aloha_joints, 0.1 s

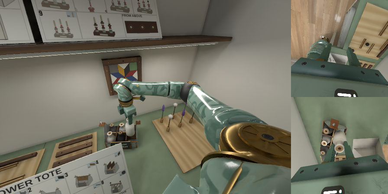R joints 78 49 -76 101 -139 115 -69, 473 -261 1032, 0 -2 -100, -99 15 -1, 27. L joints 76 72 -71 89 -132 113 -128, 451 477 1059, 0 0 -100, 96 -29 0, 50. Torso joints 407. Base. Head -42 34. Camera 110 -59 1463, 62 -55 -56, -67 -74 0
[1.330, 1.256, -1.232, 1.557, -2.308, 1.967, -2.227, 0.45, 1.353, 0.857, -1.329, 1.757, -2.432, 2.005, -1.211, 0.25, 0.407, 0.000, 0.000, 0.000, -0.732, 0.594]

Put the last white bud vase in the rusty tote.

[1.330, 1.256, -1.232, 1.557, -2.308, 1.967, -2.227, 0.45, 1.312, 0.855, -1.336, 1.742, -2.441, 1.958, -1.206, 0.19, 0.407, 0.000, 0.000, 0.000, -0.729, 0.594]
